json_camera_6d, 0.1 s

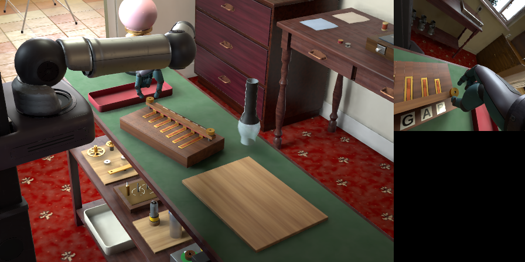R -158 -121 1857, -2 86 51, -100 3 -8, 19, tips 16 23 124, 15 71 125, 6 44 71, -10 40 63, -22 39 57. Base. Camera 940, 2 -86 -51
{"arm": {"position": [-0.158, -0.121, 1.857], "rotation": [0.088, 0.509, -0.856, -0.996, 0.030, -0.084], "gripper": 0.019, "thumb": [0.016, 0.023, 0.124], "index": [0.015, 0.071, 0.125], "middle": [0.006, 0.044, 0.071], "ring": [-0.010, 0.040, 0.063], "little": [-0.022, 0.039, 0.057]}, "base": [0.000, 0.000, 0.000]}

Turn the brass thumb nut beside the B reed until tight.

{"arm": {"position": [-0.158, -0.116, 1.861], "rotation": [0.640, 0.401, -0.655, -0.768, 0.310, -0.560], "gripper": 0.019, "thumb": [0.015, 0.023, 0.124], "index": [0.015, 0.070, 0.125], "middle": [0.006, 0.044, 0.074], "ring": [-0.010, 0.040, 0.064], "little": [-0.022, 0.040, 0.058]}, "base": [0.000, 0.000, 0.000]}
